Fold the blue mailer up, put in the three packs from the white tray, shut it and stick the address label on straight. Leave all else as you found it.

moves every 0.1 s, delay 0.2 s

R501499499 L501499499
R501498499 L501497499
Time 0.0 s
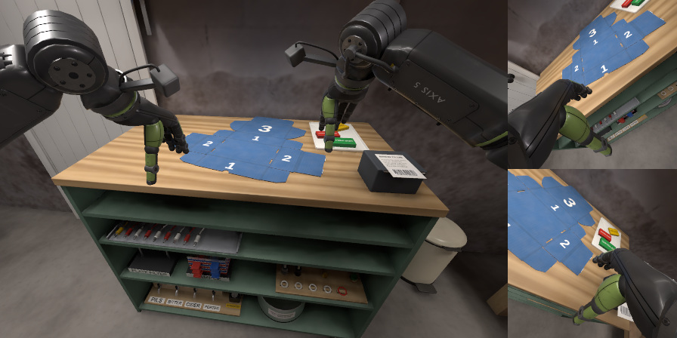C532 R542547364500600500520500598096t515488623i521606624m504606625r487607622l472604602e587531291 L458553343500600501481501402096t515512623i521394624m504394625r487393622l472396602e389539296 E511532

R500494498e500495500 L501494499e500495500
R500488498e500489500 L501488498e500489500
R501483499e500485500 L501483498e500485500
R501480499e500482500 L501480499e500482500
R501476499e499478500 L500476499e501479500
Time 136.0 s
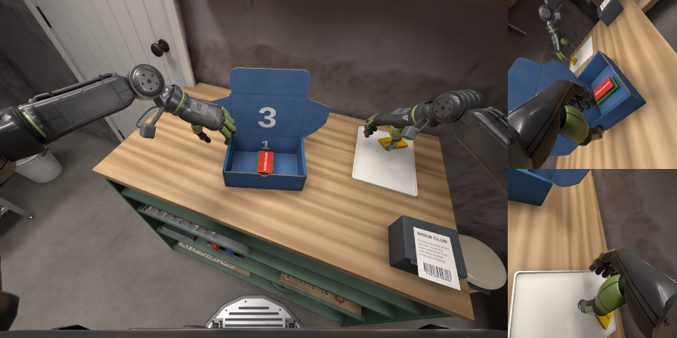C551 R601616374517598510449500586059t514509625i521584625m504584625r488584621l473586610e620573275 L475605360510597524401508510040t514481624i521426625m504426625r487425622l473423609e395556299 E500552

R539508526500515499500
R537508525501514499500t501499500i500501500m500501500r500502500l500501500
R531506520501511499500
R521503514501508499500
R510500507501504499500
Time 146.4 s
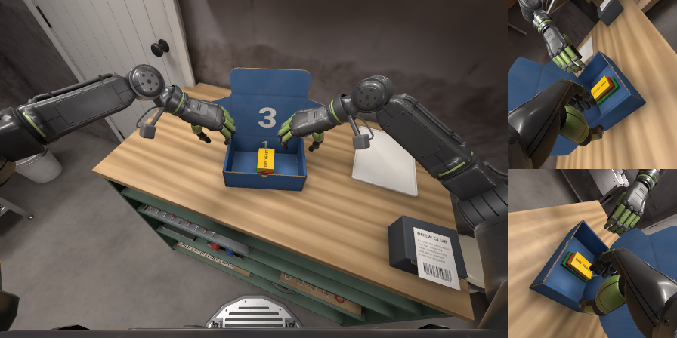C551 R535605355496597522401493514057t515511624i521583625m504584625r487583622l473585609e607579288 L475605360510597524401508510040t514481624i521426625m504426625r487425622l473423609e395556299 E500552

R515493490501504504500t500503500i500498500m500499500
R510495493500503503500t500501500i500499500m500497500
R505497496t500504500i500498500m500499500
Rt500499500i501500500m500499500
Rt500499500i500499500m500499500
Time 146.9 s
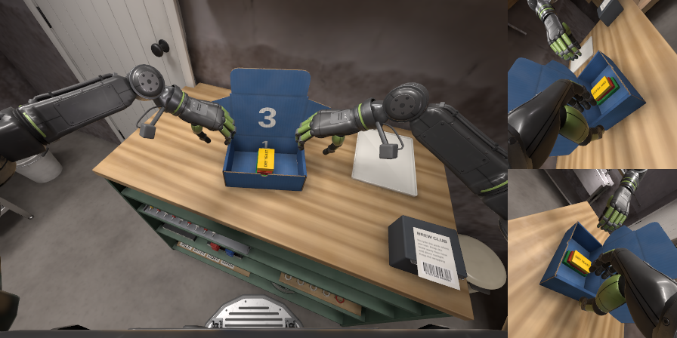C551 R542602351491597524403486522050t515515624i521580625m504581625r488580622l473582609e615577280 L475605360510597524401508510040t514481624i521426625m504426625r487425622l473423609e395556299 E500552

Ri500501500
Ri499500500
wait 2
R499498499
Ri501500500
hold
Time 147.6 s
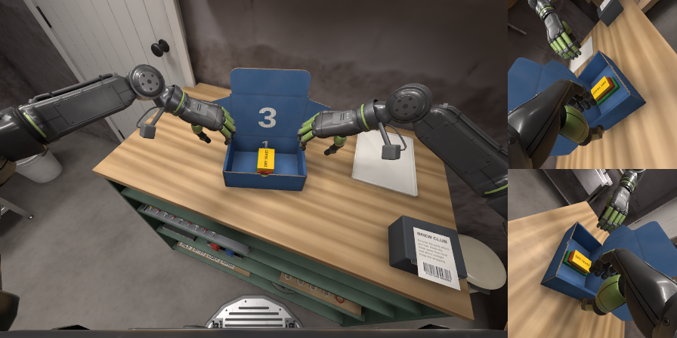C551 R542602351491597523403486522050t515515624i520579625m504579625r488580622l473582609e615577280 L475605360510597524401508510040t514481624i521426625m504426625r487425622l473423609e395556299 E500552

hold
B496500500
B487502500
B480503500
R499497494 B482502500
hold
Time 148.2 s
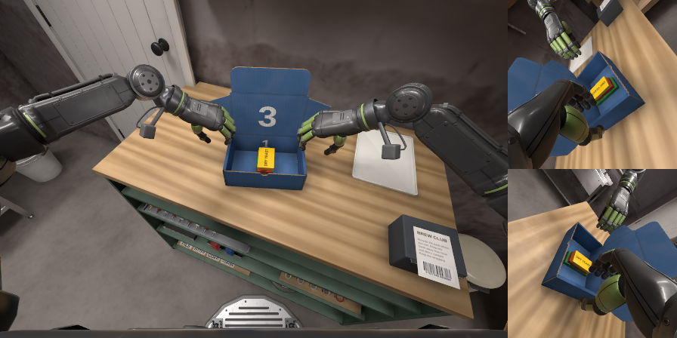C552 R542602350491597523403486522050t515515624i521579625m504579625r488580622l473582609e615577279 L475606359510597523401508510040t514481624i521426625m504426625r487425622l473423609e395556297 E500552

hold
hold
hold
hold
hold
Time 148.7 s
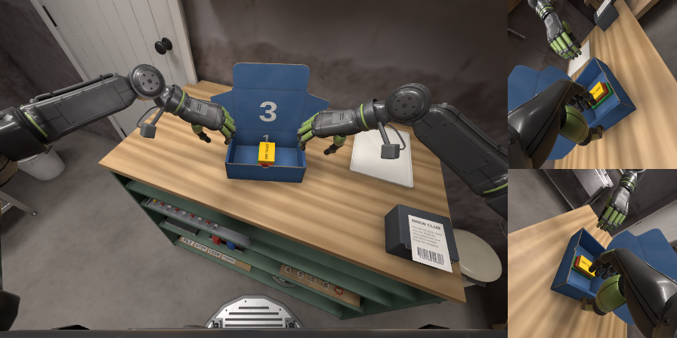C551 R542602351491597523403486522050t515515624i521579625m504579625r488580622l473582609e615578281 L475605361510597524401508510040t514481624i521426625m504426625r487425622l473423609e396556300 E500552

hold
hold
hold
hold
R498504503505498498500t500505500i500495500m500495500r500495499l500495500 L500492500501495496500t501498500i500501500r500502500l500502500
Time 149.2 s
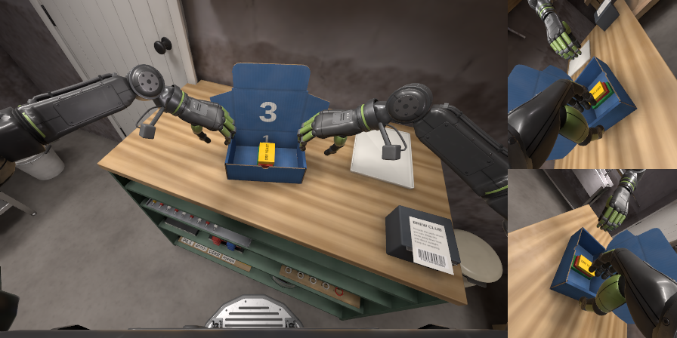C551 R542602351491597524403486522050t515515624i521579625m504579625r488580622l473582609e615577281 L475605360510597524401508510040t514481624i521426625m504426625r487425622l473423609e395556300 E500552

R495508506510496495500 L501484499502489493500t501492500i500504500m500502500
R492513510515494493500i500495500m500495500r500495500l500495500 L500477498502482489500t501496500i500502500m500501500
R492517514519493491500t500504500i500496500m500496500r500495500l499496500 L501472499502477485500t501491498i500505499m500503499
R493516514517493492500t500502500i500499500m500499500 L502470501503475484500t500503500i500499500m500501500
R495512510512495494500t500506499i500497500m500498500r500498500l500498500 L502470502503475485500t499505501
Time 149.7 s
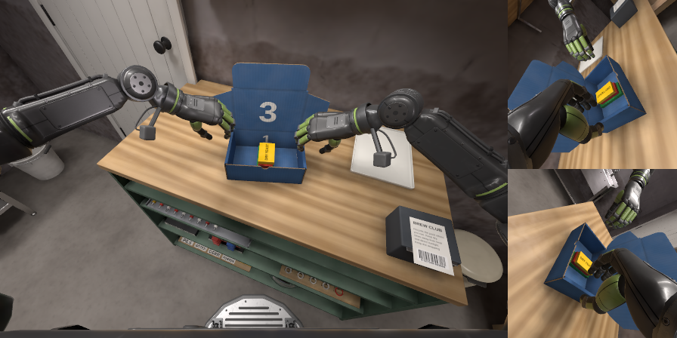C551 R541605354496593536402490514040t515519624i521574625m504574625r488575621l473577609e614579281 L476599360516595528402518494032t515475624i521429625m504427625r487427622l473425609e391555295 E500552

R498506505507498497500t500501500i500499500m500499500 L503472501503477485500m500499501
Rt500505499i500496499m500498499e499502500 L504475499502480486500e493506491
Rt500499500i499500500m500499500 L505474499502480486500e497525495
Ri500501500 L506472502502476485500e503530501
Rm500500501 L511470508501475485500e515527513
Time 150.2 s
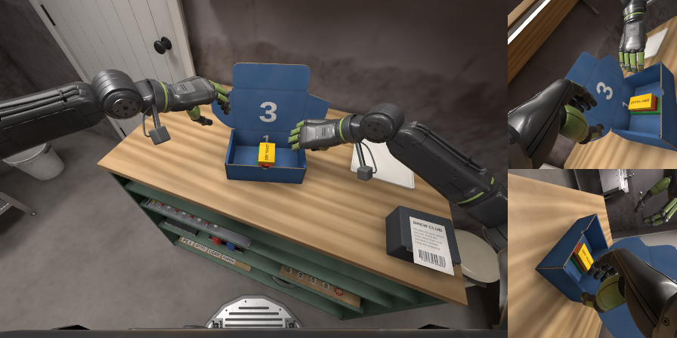C551 R539611360501585553400497506032t515523624i521571625m504571625r488572621l473574609e612582281 L478583362527587542422545457036t515479624i521428625m504428625r487427622l473425609e383551288 E500552

L520468516499475485500e529520527
L530471524495477486500
L538475530493482488500
L542478533491485491500
L543478534490486492500
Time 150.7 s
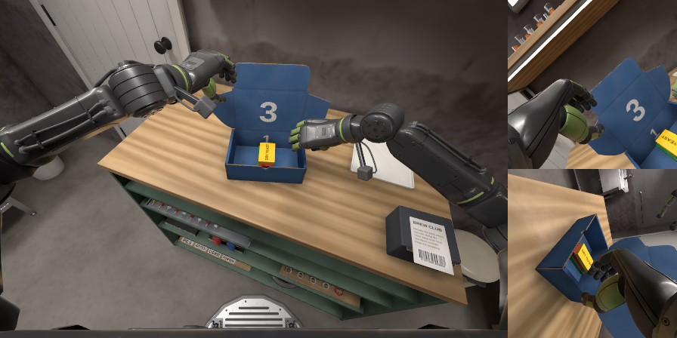C551 R539611360501585553400497506033t515523624i521571625m504571626r488572622l473574609e612582281 L487567369529580553463560429036t515479624i521428625m504427625r487427622l473425609e395563298 E500552

L538480530492487492500
L529485522494490494500
L517490513497494497500
L506496505499498499500
hold
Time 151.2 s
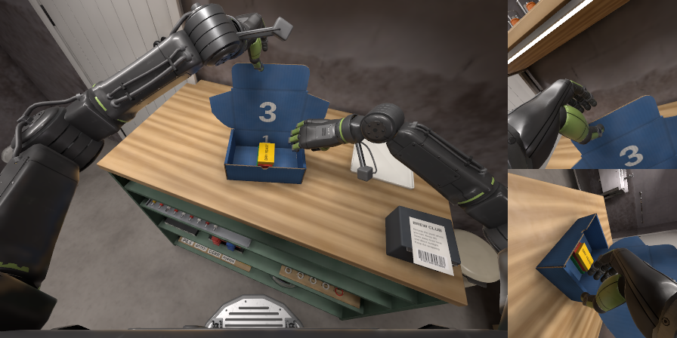C551 R538611360501585553400497506033t515523624i521572625m504571626r488572622l473574609e611582281 L507557385530583547491551414036t515479624i521428625m504427625r487427622l473425609e424558313 E500552

L498499498
hold
R499505499t500502500m500498499r500498500l500498500 L499503499t500496500i500501500m500501500r500502500l500502500e499499500
R499515499t500508499i500496500m500497499 L499510499t501491498i500504499m500503499
R498519499t500503501m500497500r500496500l500496500 L498514499501499500500t500496500i500502500m500502500r500504500l500504500
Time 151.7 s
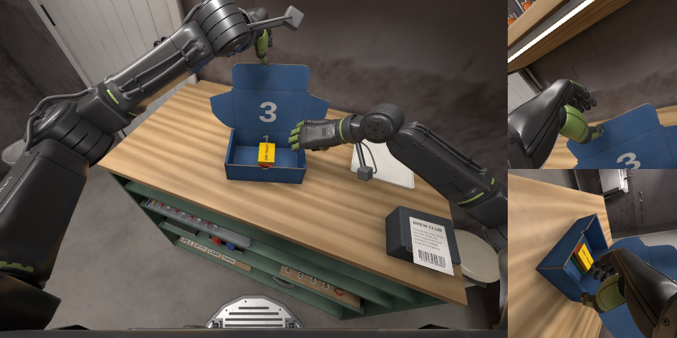C551 R539611360501585553400497506033t515523624i521572625m504571626r488572622l473574609e612582281 L509557387530584546493550414036t515479624i521428625m504427625r487427622l473425609e427557314 E500552

R498518499t500504500i500498500m500498500 L498515499t501487497i500506499m500504499
R499514499t501512497i499494499m500495499r500496500l500496500 L498514499t500500501i500503501m500504500r500504500l500504500
R499512499t500503499i500499500m500499500r500498500 L498513499i500499500m500501500
R499512499t501508498i500495499m500497499r500497500l500497500 L498512499t500496499i500503500m500502500r500504500l500504500
R499512498t500496501i500501500m500501500r500496500l500496500 L499513499t499500500i500503500m500503500
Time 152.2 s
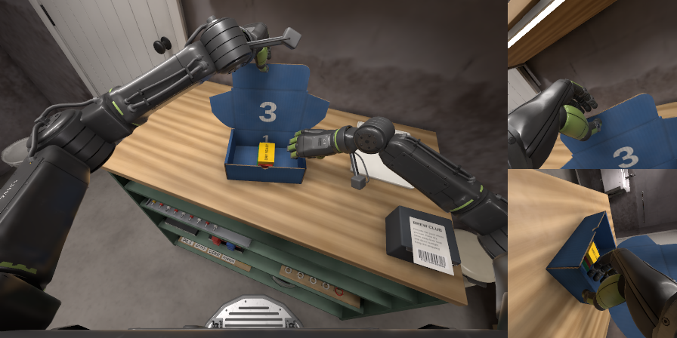C551 R538620360501585553400497506016t516534623i521565625m504565625r488567621l473569609e611586279 L509565387529583547494551414021t516469623i521433625m504433625r487432622l473431609e426562313 E500552

R499508498t500505499i500496500m500498500r500496500l500496500 L499510499t499498500m500504500r500505500l499504500
R499503499t501516495i500492498m500495499 L499505498t500500501i500504500m500504500r500505500l499504500
Rt503527488i499485495m500492497r500498500 L498501498t500498501i500504500m500504500r500505500l500504500
R499501499t503522490r500499500l500499500 L498500499t500497500i500504500m500504500r500505500l500504500
R499501499t502520491i499486495m500493498r500495498l500497500 Lt500496500i500504500m500504500r500505500l500504500
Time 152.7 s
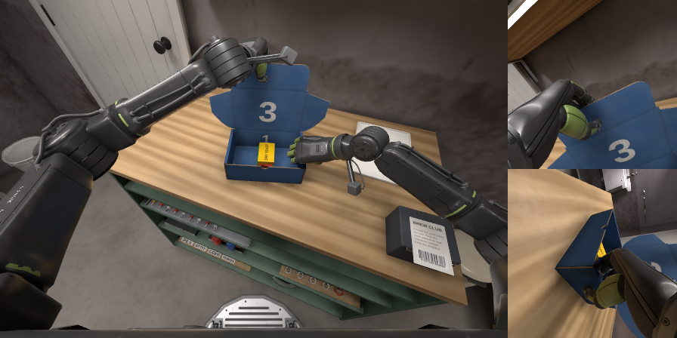C551 R538625360501585553400497506008t516539622i521561624m504563624r488562621l473564609e610588278 L509570387529583547494551414017t515468624i521437625m504436625r487438622l472436609e425565313 E500552

Lt500496500i500504500m500504500r500505500l500504500
Rt503520491i500485495m501492498l500497500 L499499498504500499500t500496500i500504500m500504500r500505500l500504500
Rt503522490i500484495 L499501495511500499500t500501500i500505500m500504500r500505500l500499500
Rm500492497l500498500 L498502492515500499500i500505500m500504500e491515494
L498503491516500499500i501500500m500505500
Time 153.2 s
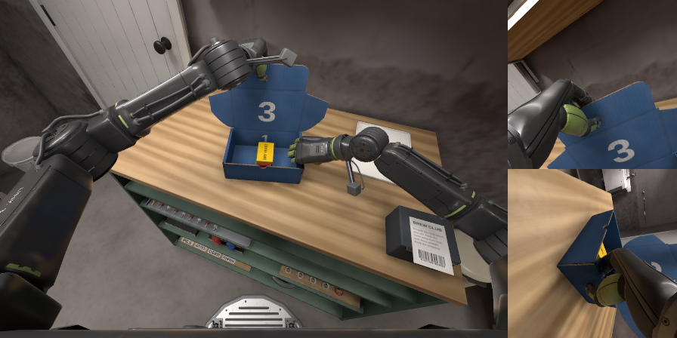C551 R538625360500585553400497506004t516542621i520560624m504561624r487561621l473560609e610588279 L509570387530581551494555417006t515465625i521443625m504443625r487447622l472442609e424568312 E500552

L499505491517500499500t500496499i500503499m500501500r500502500
L499506490517499499500t501483494i499510496m500502498
L499506490517499499500t502472489i498518493m501504497l501501500
L498507490517500499500t503467485i498522491m501506497r501505498l501502500
L498507491518500499500i499519492e497523488
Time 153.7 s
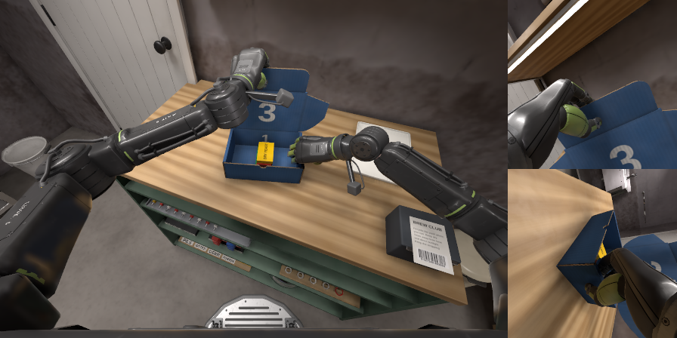C551 R538625360500585553400497506004t516541622i520560625m503560624r487561621l473559609e610588279 L508570383531563571495576435005t516465624i521443626m504448624r487450622l472439609e421576309 E500552

L498507491519500499500i498515493m500506497r501506497e499522488
L499507491519500499500i494513494e501522487
L498507492518499499500e502521488
Rt503523489i500483493m501492497r501498500 L497508491518499498500e503519489
L497510490516500498500
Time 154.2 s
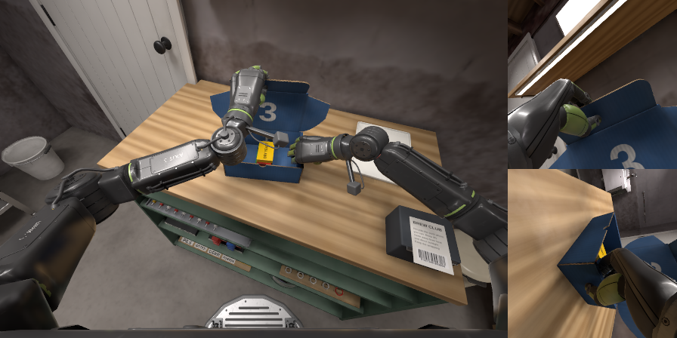C551 R538625360500585553400497506003t516542622i520560625m503560624r487560621l473559609e610588279 L508573378533537587497592462000t516462623i518448624m504449624r487450622l473441609e419589302 E500552

L497513490512500499500t502472486i502515493r502508496
L498515489
Rr500497499 L498518488t501474487i503516493m501508495r502509495
L498521487
L498523487t500487495i502509497m500505498r501506498
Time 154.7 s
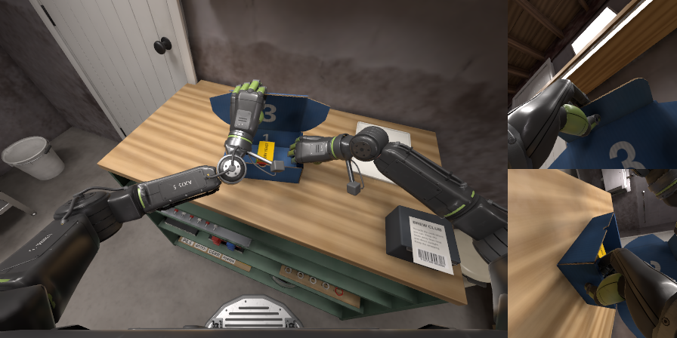C551 R538625360500584554400497506003t516542622i522560625m504560625r488560622l473559609e610588279 L508577373533515593498599485000t516459623i517447624m504447624r487448623l473441609e419596297 E500552

L498524488496500499500t500499500i500499500m499500501r500500501
L499523493493500499500t501501499i499496500m499497500r500498500l500498500
L500521499492500500500t501502499i499495500m500497500r500498499l500495500
Rt501512495i499491497m500496498r500498500 L500515502491500500500t501508500i499490500m500492500r500489499l499489500
Rt501500500i500499500m500499500r500499500 L499507500492500500500t500516500i500486499m501490498r502488497l500489501
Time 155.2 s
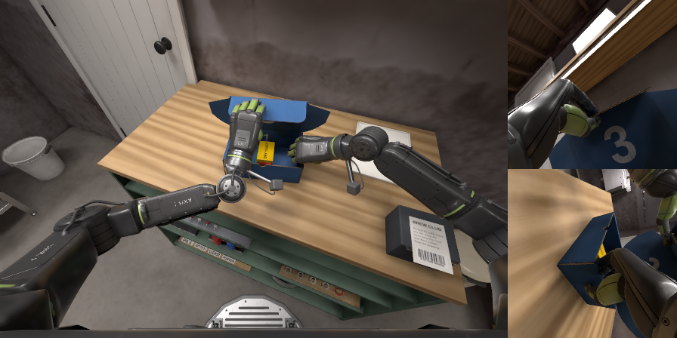C551 R538625361500584554400497506003t516542622i522560625m504560625r488560621l473559609e610588280 L507586366533517593499598483006t515463624i516444625m504442626r485442625l473441609e418601293 E500552

Rt500498500i500502500m500502500r500502500l500502500 L500494502491500500500t500517500i503485499m501489498r502490497l500490500e497493505
Rt500496500i500504500m500504500r500504500l500505500 L500478509488500500500t499508500i505492500m501493497r502491497e499484513
Rt500487501i500511500m500509500r500511500l500514500 L501468513485500500500t499500501i504496501m500500499r503495496e500478518
Rt499484502i500513500m500511500l499512500 L501466512484500501500i503500501r502499497e502474521
R499489498i500507500m500507500r500507500l500509500 L496464499482501500500i501502500m499503501r500503501e496471519
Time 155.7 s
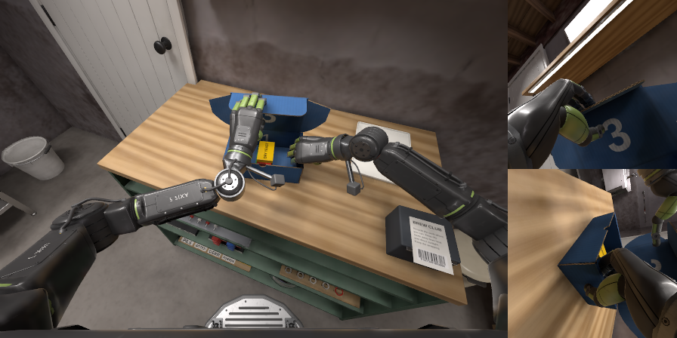C551 R538626360501585553400497506009t516539622i522563625m504562625r488562622l473561609e610588279 L507585368532532589498595467042t515481624i519426624m505424625r487424622l472426609e418598294 E500552

R499472498t499493501i499501500r500503500l500504500 L489463480478503499500t500499500m500502501r499504502e487468514
R502463499500506503500 L475471471477506497500i500502500r499504502e471469503
R507467498499517509500 L458485476478509493500m500501500e450474485
R510475498499524514500 L448495485479510488500e440479470
R511483498499527515500 L446499492479508485500e444479464
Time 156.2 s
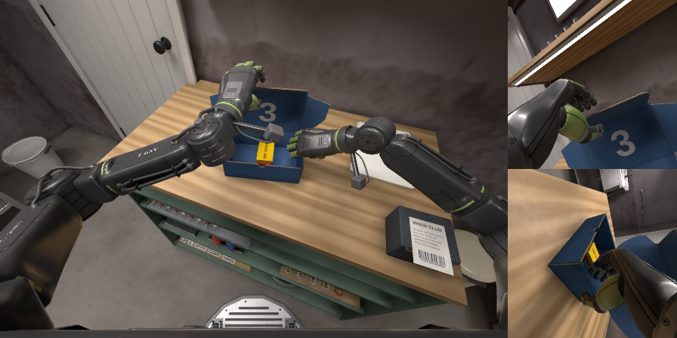C551 R539615360501585553401493513035t515522624i521572625m504572625r488573622l473574609e613585278 L500568363538563568496574433036t515478624i521427625m504427625r488426621l472426609e404580299 E500552

R512489498498527515500 L452502500479503483500e459483468
R513491499499527515500 L461505508480497482500e475489477
R514492499499527515500 L468509513479493482500
R513493499498527516500 L470509516479492483500
R513492499498527516500 L469510517480491482500
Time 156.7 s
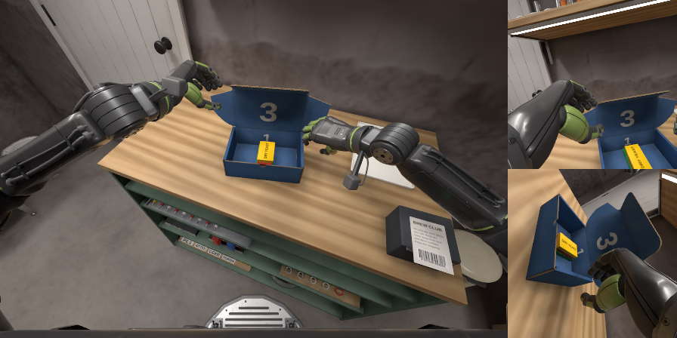C551 R546608359503586550421471554035t515522624i521572625m504572625r488573622l473575609e616588270 L478569362560569541506547412036t515478624i521428625m504428625r488427622l472426609e386573286 E500552

R513491500498526517500 L468512517481491482500
R514490502497524519500 L469519520485491483500
R515490505496522521500 L472529526493490484500
R515490507496519523500 L479535531500490486500
R515490510496516526500 L488537534504490489500
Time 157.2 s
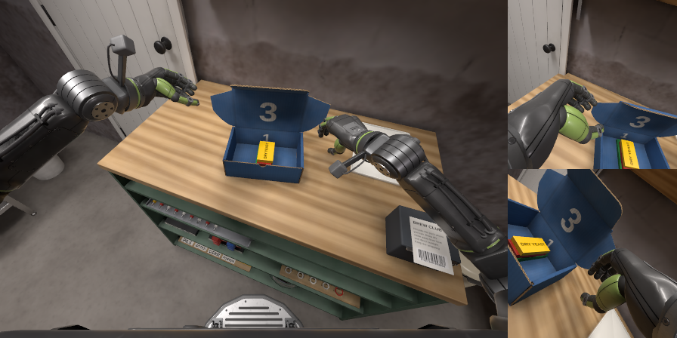C551 R554603360496589546474455585035t515522624i521572625m504572625r488573622l473575609e610600264 L460578373577556529532504405036t515478624i521428625m504428625r488427622l472426609e382575279 E500552

R515490512496513527500 L500529530504492492500
R515490513496511528500 L514515522
R516490513496510529500 L516504513
R515490513497509529500 L509499505
R514490513497509529500
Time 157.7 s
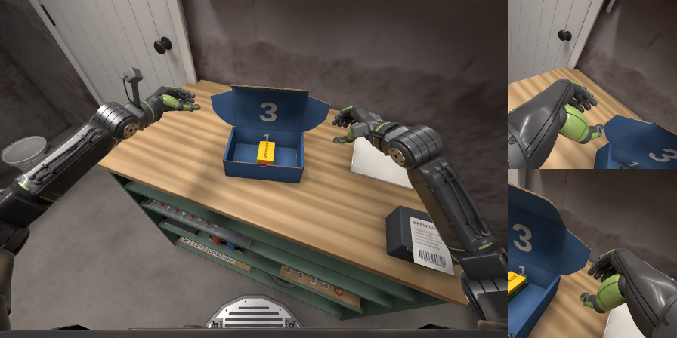C551 R560598365467584544517460590035t515522624i521572625m504572625r488573622l473575609e606604263 L458592388581543540544501410036t515478624i521428625m504428625r488427622l472426609e390585282 E500552

R513490514497509529500 L500499498
R511491516497509529500
R508492519497509529500
R500494520497507522500
R489498520498504511500
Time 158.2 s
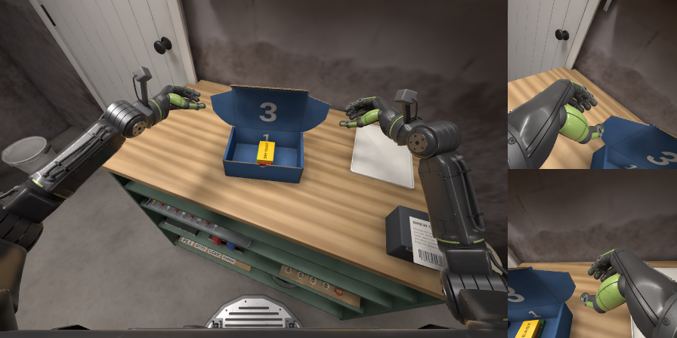C551 R567592374434557548549485586035t515522624i521572625m504572625r488573622l473575609e599609265 L460592390581543540544501410036t515478624i521428625m504428625r488427622l472426609e392586284 E500552

R486500516500502504500
R491500509
hold
hold
hold
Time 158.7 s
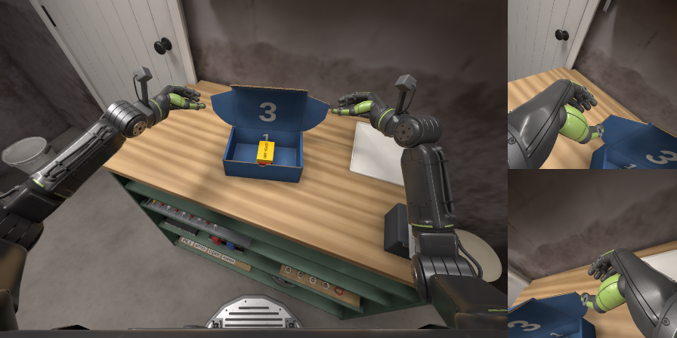C551 R564591384426543552557499582035t515522624i521572625m504572625r488573622l473575609e591611274 L460592390581543540544501410036t515478624i521428625m504428625r488427622l472426609e392586285 E500552

Re507496499
Re520489497
Re529483496
Re530480496 Le498497500
Re528478497
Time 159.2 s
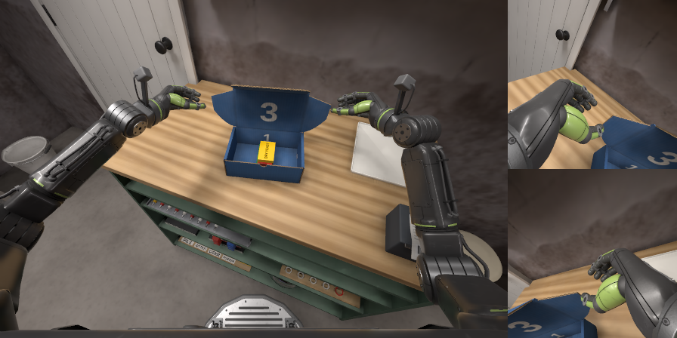C551 R564591384426543552557498582035t515522624i521572625m504572625r488573622l473575609e595609272 L460593390581543540544501410036t515478624i521428625m504428625r488427622l472426609e393586285 E500552

Re525477498
R500499498e520480499
Re510489501
hold
hold
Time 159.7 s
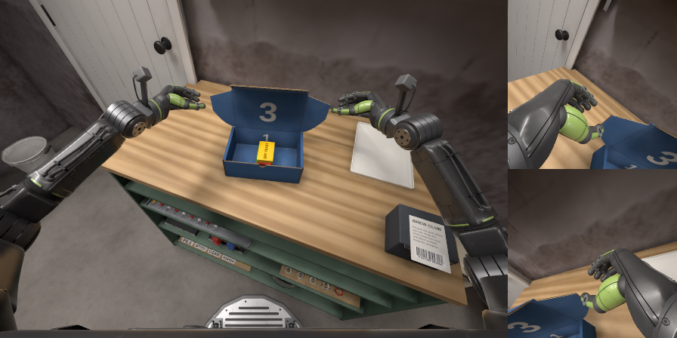C551 R563591383426543552557498582035t515522624i521572625m504572625r488573622l473575609e609597270 L460592390581543540544501410036t515478624i521428625m504428625r488427622l472426609e391585284 E500552

hold
hold
R501499498
R503499498 L502499499 B500503500
R505499499 L505499498 B501505500
R505499499 L506499498 B501507500
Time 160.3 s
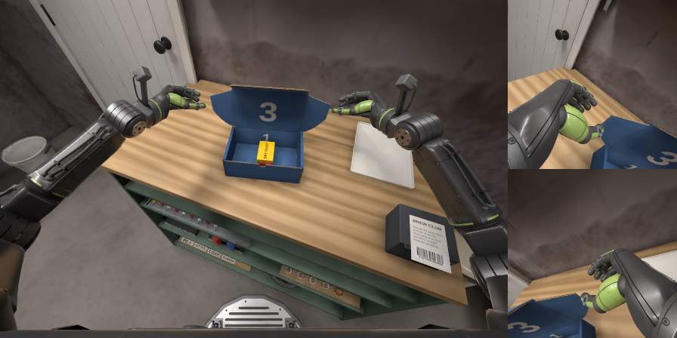C551 R564591383426543552556498583035t515522624i521572625m504572625r488573622l473575609e609597270 L460592390581543540544501410036t515478624i521428625m504428625r488427622l472426609e391585284 E500552

R506499498 L506500498 B501508500
R509499497 L509499498 B501510500
R511498497 L512499497 B502512500
R512498497 L513499497 B502513500
R513499498 L512500497 B501514500
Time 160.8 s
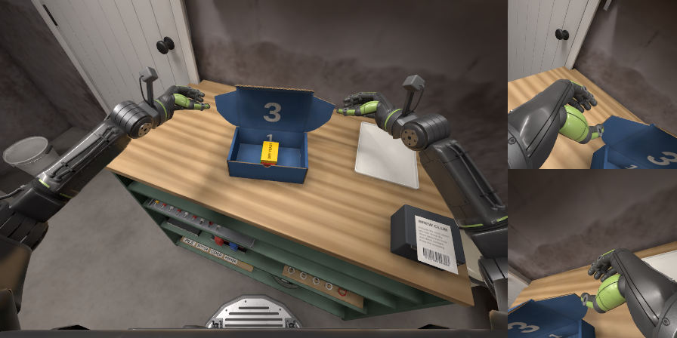C551 R567591383426543552556498583035t515522624i521572625m504572625r488573622l473575609e611595268 L464592389581543540544501410036t515478624i521428625m504428625r488427622l472426609e394587285 E500552

R514499497 L514499497 B501515501
R515498496 L514498497 B502516501
R514498497 L515498497 B502516500
R514499498 L514500498 B502515500
R514499497 L514500497 B502515500
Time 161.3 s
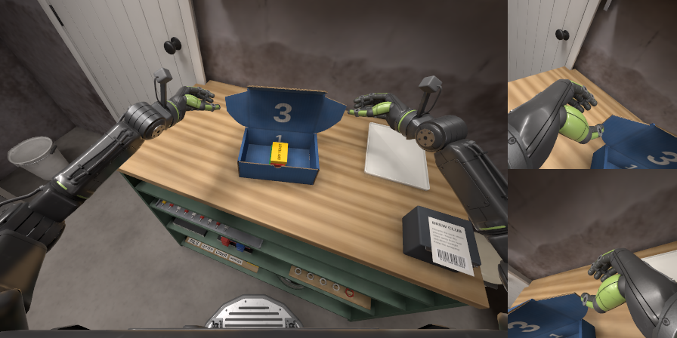C551 R575591382426543551556498583035t515522624i521572625m504572625r488573622l473575609e615592265 L472592388581543540544502410036t515478624i521428625m504428625r488427622l472426609e398590287 E500552

R514499497 L514499497 B502514500
R513499497 L513499497 B502513500
R512499497 L511499497 B501512500
R510499498 L511499497 B501511500
R508498497 L509499498 B501510500
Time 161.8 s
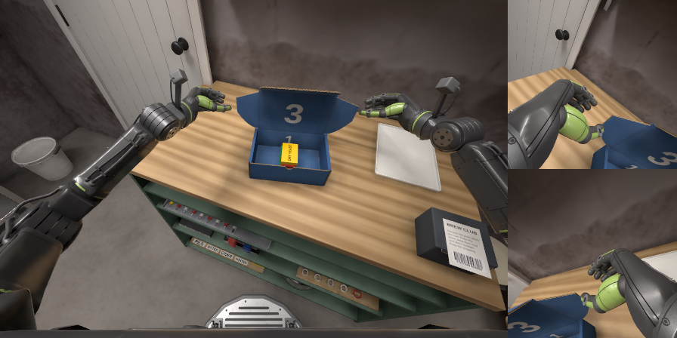C551 R583591381426543551556498583035t515522624i521572625m504572625r488573622l473575609e619589262 L479592387581543541544502410036t515478624i521428625m504428625r488427622l472426609e404593289 E500552

R507498498 L507499498 B501508500
R505499499 L504499499 B501506500
R503499498 L503499499 B501504500
hold
hold
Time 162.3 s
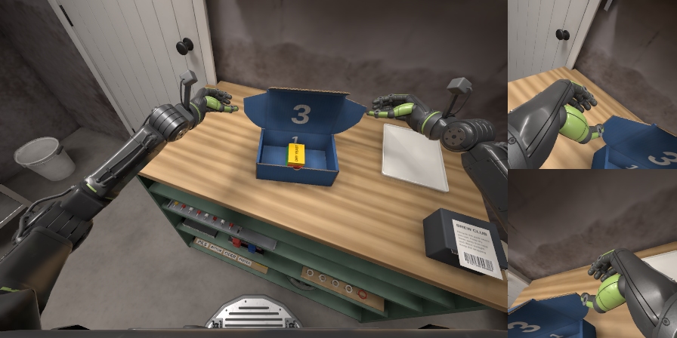C551 R588591380426543551556498583035t515522624i521572625m504572625r488573622l473575609e621587261 L484592387581543541544501410036t515478624i521428625m504428625r488427622l472426609e407595291 E500552

R500498499
hold
hold
hold
R488499495501503500500t500503500i500499500r500498500l500498500 L510499504501503500500t500498500i500501500r500502500l500501500
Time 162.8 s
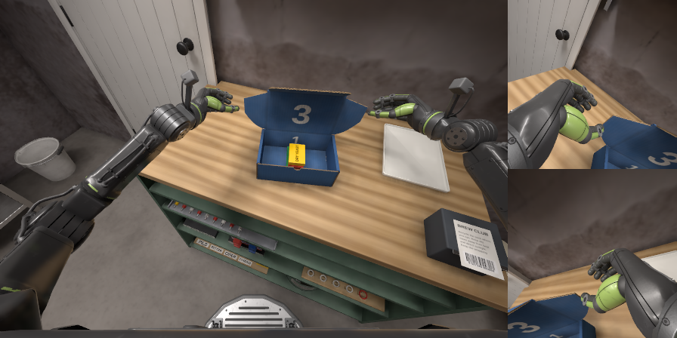C551 R588591380426543551556498583035t515522624i521572625m504572625r488573622l473575609e620587261 L485592387581543541544502410036t515478624i521428625m504428625r488427622l472426609e407595291 E500552

R479499492502505500500t501508499i500496500m500499500r500496500l500496500 L521498507502505500500t501492498i500504499m500502499r500504500l500504500
R480499494502504500500t500505499i500498500 L523498505502505500500t500495499i500502500m500501500
R484498497501503500500t501513497i500493498m500496499r500496500l500496500 L518499502t501487497i499506499m500504499r500504500l500504500
R484498499t499500501i500496500m500496500 L515499499t500500501i500503500m500504500r500503500
R484498500t500499502m500496501r500496500l500496500 L513499497t500501501i500503500m500504500r500504500l500504500
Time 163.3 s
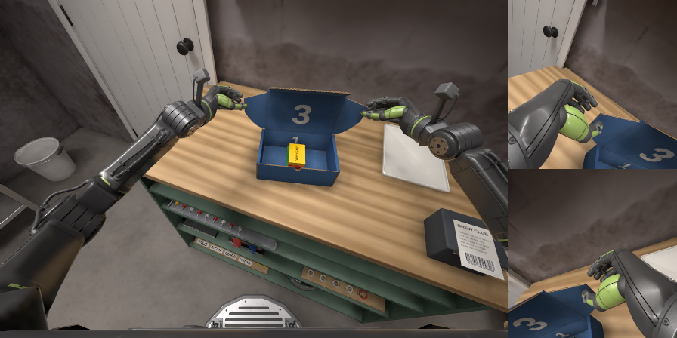C551 R581591378429542556561497579027t515528623i521569625m504571625r488569622l473571609e618591259 L493592389583542536539503408028t515472623i521430625m504429625r488431622l472429609e412594294 E500552

R485498500t499497502i500499501m500497501 L512499497t499502502i500502501m500503501
R486498500t500503500i500496500m500496500r500494500l500495500 L511499497t500498501i500503501m500504501r500505500l500505500
R490499500t500505500i500495500m500495500r500494500l500495500 L508499498t500497500i500504500m500504500r500505500l500505500
R494499500t500505500i500495500m500495500r500494500l500495500 L504499499t500495500i500506500m500505500r500505500l500505500
Rt500505500i500495500m500495500r500494500l500500499 Lt500495500i500506500m500505500r500505500
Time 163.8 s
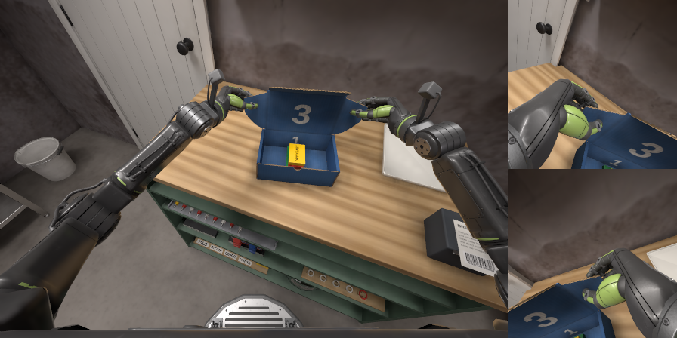C551 R574591379429542557562497579016t515532624i521562625m504564625r488561622l473564609e613596262 L500592388583542536539503408018t515469624i521436626m504436625r488438622l472436609e418596296 E500552

R497499499t500499500i500495500m500495500r500499499l500501500 L501499498i500505500m500505500r500505500l501499500
R497499500i500495500m500495500r500500499 L501499499t500501500i500506500m500505500r500500499
Ri500495500m500495500 Li500506500m500505500r500499499
R497500496500502500500i500495500m500495500 L501499495500498500500i500506500m500505500
R497500492500506499500i500495500m500495500 L501500492501494500500m500506500
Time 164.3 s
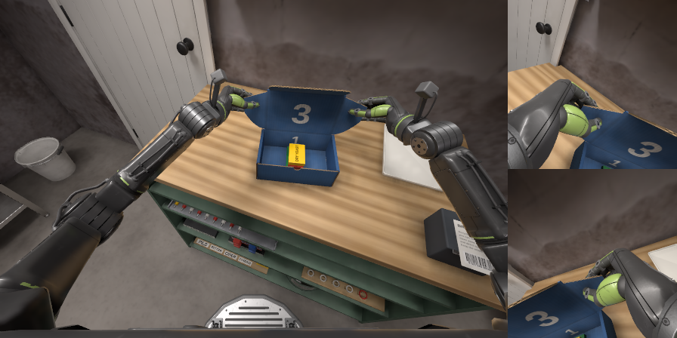C551 R573591380429542557562496579009t515532625i521556625m504557625r487559622l472565610e613596263 L501592389583542537539504408008t515467625i521444626m504443626r487440622l472436609e419596296 E500552

R496500490500509499500t501514496i500495497m500498498r500499500l501498499 L501500489501491500500t501487496i499507497m500503498r500501500
R495500489501511499500t503526490i499490494m501496496r500497499l501497499 L501501487500490501500t503474491i499513494m500504497r500503499l500501500e511512494
R493500488501513499500t504534484i499487492m501493495r501496499 L503501486500488501500t504466484i499515492m501507495r500504499l500502500e515513494
R491500487500514499500t504530486r501496498 L503501486501486501500t503470486m501509495l501503499e521515493
R489500487500515498500t504527487i499485493m500491496r501495498 L506502485501484502500t503471486i499516492m501510494r501504499l501504499e527514494
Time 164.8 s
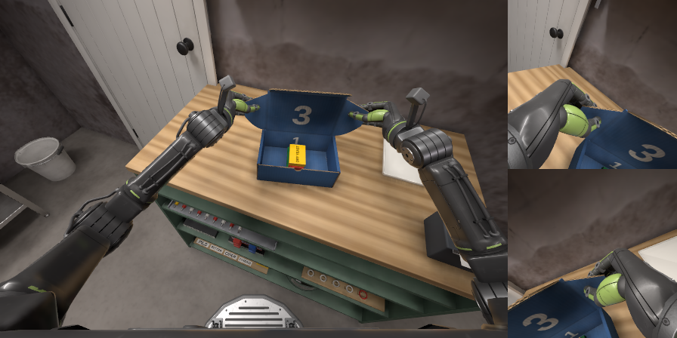C551 R572592376439543567572495569000t515537623i520550624m504553624r487558621l472565609e608603261 L501593384576543548551505414000t516463624i521450625m504446625r487440621l472436609e423601294 E500552

R486500489500516498500l500498500 L509502485500483502500i502517492
R482500491499517498500r500497499 L513503485500483502500t504473487m500510495
R479500492499517498500t503525488m501490495r500497499 L516502487500484502500r500502499l500500501
R476499495499514498500t503524489i495483491l500499500e464512515 L519502489499486502500
R475499498500511499500m501492496e469507516 L520502491499488502500i499520490m501508496r500501500
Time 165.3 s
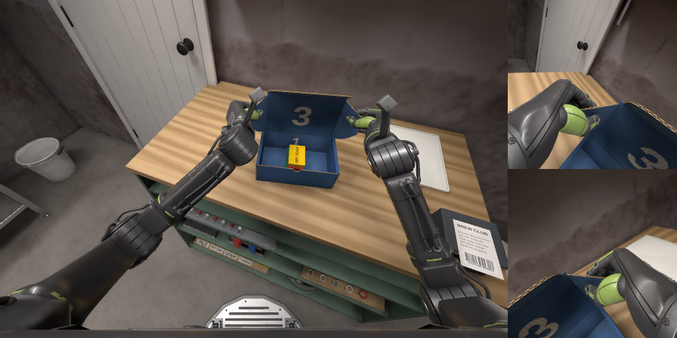C551 R567592370467545583591491541000t516540622i524552625m504552624r488555620l473563609e588617264 L505593378554544571577508437000t516460623i520448625m503448624r488444620l473439609e441609291 E500552

R476500501500506499500i495481490m501494497l500499500 L520501495t501474487i499521490m501506497l500502500e522493507
R477500503i497482492m501496498l500499500 L520501497500499500500i499520491m501505498e509489511
R480500503t502527486i497482491 L516501497
L513502497499504500500t500473486m501507497r500501500l501502499
hold
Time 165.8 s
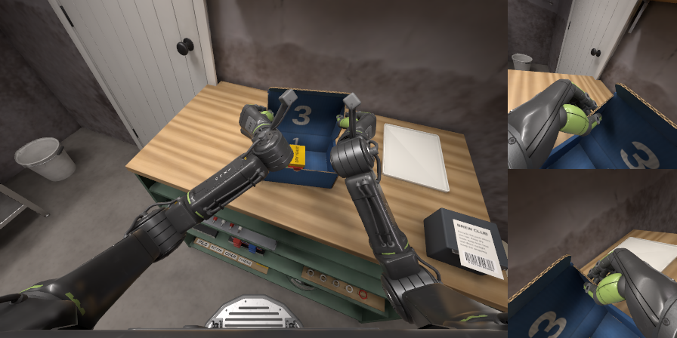C551 R561592370480545587596490527000t518543622i517559626m504556625r488554620l473561609e578619268 L510593376542545579585510449000t519459623i521443627m504447625r488445620l472441609e450606293 E500552

Rt501522488i504477491l500499500
R488501500 L510502496
R487506492 L509507488
R486511483 L508513479
R486516479 L507518476
R487520481 L506522477
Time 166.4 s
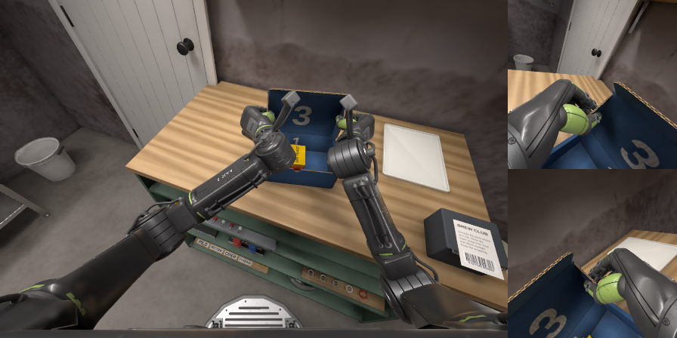C551 R561593367481545587596489527000t519545621i520561627m505558626r488554620l473560609e577621265 L510594373542545579585510449000t520457622i521441627m504445626r488446620l473442608e449608291 E500552

R487524484500495502500 L506525480500504499500e490512486
R488527486502495502500 L506528483501504498500
R490529489503496502500e506504470 L505530486502504497500
R490528492503496502500e505503475 L505528489503504497500
R491519496e503501485 L505519493
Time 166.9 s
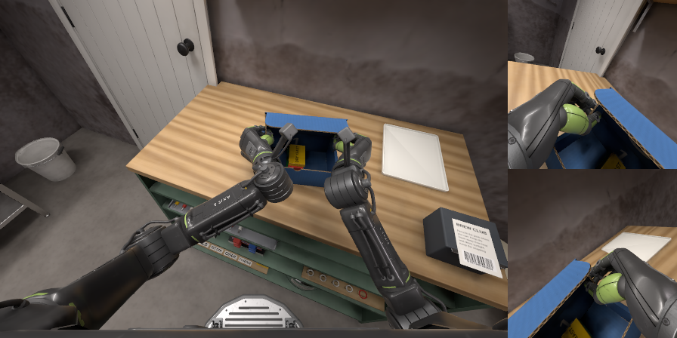C551 R559602358479542589596489527000t519545621i520562627m505558626r488554620l473560609e578624254 L510603365543542580585511449000t520456622i522439628m504445626r488446620l473442608e446613286 E500552

hold
Lr500501500l498500501
hold
R494503502 L504503499
R501503500 L497502499r500501500l497502500
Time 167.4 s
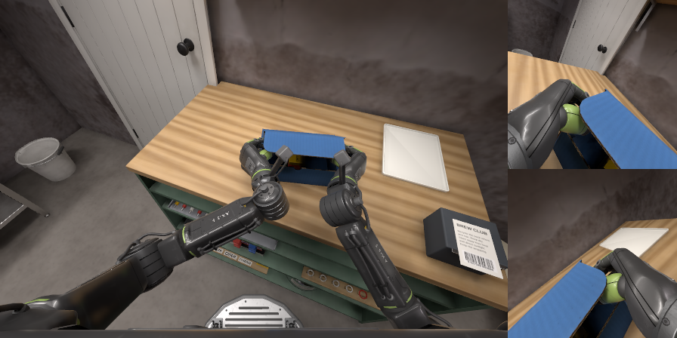C551 R558608355478538590596489527000t519544621i520562627m505556626r488554620l473560609e579625246 L510609361544537582585511449000t520456622i522439628m504445626r488447620l475441609e443616282 E500552

R507502498 L491502499t500482491i498521492m500507496l498501500
R506502498 L491500500t500493498i499507499m500503499l501500500
R503502498 L495499499499503500500t501500500i500497500m500499500r500498500l502498500
Rt501525487i499479492l500499500 L497499499499502500500t501502499i500494500m500496500r500496500l501496500
L499500498t500503499i500491500m500494500r500494500l500494500
